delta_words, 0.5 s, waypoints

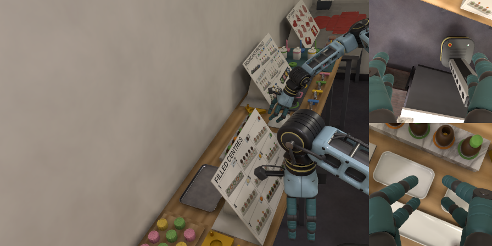R 254 868 1213, -50 86 6, 12 0 99, 32, tips 19 -24 131, 19 24 131, -19 24 131, -19 -24 131. L 145 598 464, 0 100 0, 23 0 97, 112, tips 19 66 131, 19 -66 131, -19 -66 131, -19 66 131. Base. Camera 1823, -11 56 82, 98 19 0

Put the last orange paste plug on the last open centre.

R right 125 down 16 away 40 cw 1 tipright 1 open 1i500501500m500499499r500499500 L right 0 tipaway 0 B500500500
